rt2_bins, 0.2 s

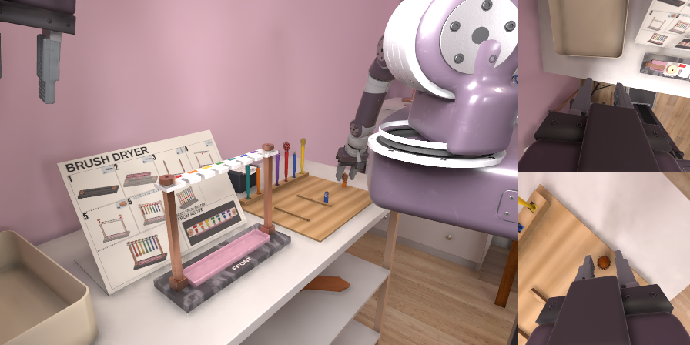R 408 -537 53, 30 -30 -91, -71 -71 0, 41. L 468 409 447, 24 12 -96, -16 -97 -16, 42. Base. Camera 18 573 486, 54 -77 -35, -82 -57 -1

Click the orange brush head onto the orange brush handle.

0 129 128 124 128 128 128 145 128 128 128 128 128 128 141 128 128 128
